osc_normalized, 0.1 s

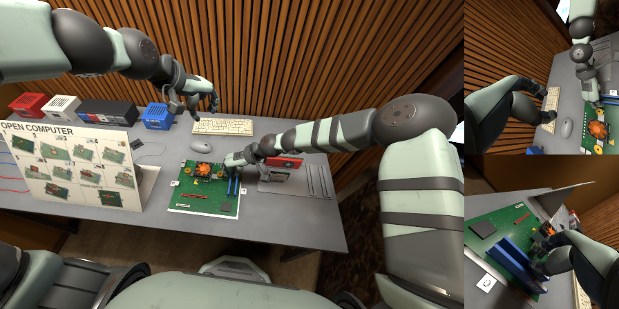R 447 53 76, -3 12 -99, 2 99 12, 12, tips 13 27 104, 20 52 105, 5 51 105, -8 34 54. L 464 121 342, 4 0 -100, -78 63 -4, 32, tips 13 -17 104, 20 -62 105, 5 -62 105, -8 -34 55. Base. Head 7 54. Camera 127 10 651, 58 7 -81, 12 -99 0

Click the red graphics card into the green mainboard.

[0.003, -0.004, 0.002, -0.001, 0.001, -0.029, 0.59, 0.000, -0.020, 0.000, 0.000, 0.024, 0.000, 0.000, 0.028, -0.001, 0.000, -0.002, 0.008, 0.000, 0.000, 0.000, 0.000, 0.000, 0.000, 0.20, 0.000, 0.000, 0.000, 0.000, 0.000, 0.000, 0.000, 0.000, 0.000, 0.000, 0.000, 0.000, 0.000, 0.000, 0.000, 0.000, 0.000]
